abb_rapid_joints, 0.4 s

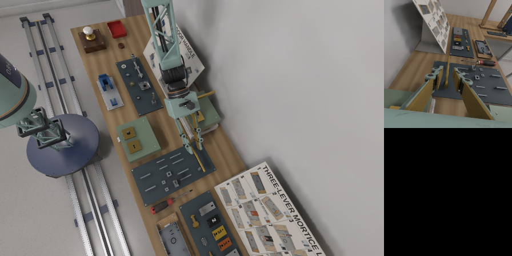R joints 26 67 102 -106 46 -14, 698 -593 103, -1 -77 -64, -100 1 0, 34. Torso joints 337. Base. Camera 471 -761 891, 30 29 -91, 87 -46 14
MoveAbsJ [26.4,66.7,102.0,-106.0,45.9,-14.4], vmax, fine, tool0;
g_MoveTo 34.0;
Set_torso [337.3];
Set_base [0.0,0.0,0.0];

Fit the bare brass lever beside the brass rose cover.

MoveAbsJ [27.2,68.4,100.7,-107.4,46.0,-13.7], vmax, fine, tool0;
Set_base [0.0,-0.1,0.0];
